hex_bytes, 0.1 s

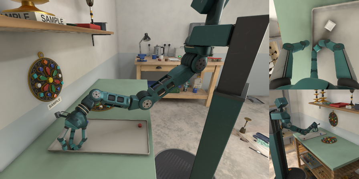R -289 451 403, -25 90 -36, 51 44 74, 32, tips 0 -25 153, 21 12 153, -21 12 153. Base. Camera 478, 0 40 92, 100 0 0

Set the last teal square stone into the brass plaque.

800800800800800800DAA800800800800800800800800800800800800
